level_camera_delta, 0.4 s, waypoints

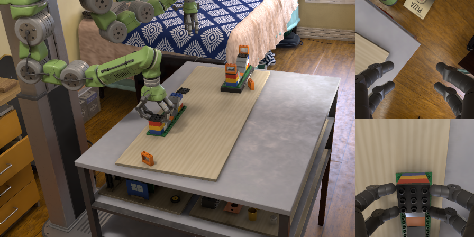R -145 849 1557, 0 100 -1, -93 1 36, 46, tips 18 -35 136, 18 28 128, -18 28 127, -18 -32 130. L 18 744 2314, 0 100 0, -19 0 98, 65, tips 18 41 147, 18 -41 147, -18 -41 147, -18 41 147. Base. Camera 923, -3 48 88, 100 7 0

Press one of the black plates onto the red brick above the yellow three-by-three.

R505476514500501501504t500500501i500505504m500505505r500498504 L500500500500500500501t500500500i500500500m500500500r500501501 B500500500
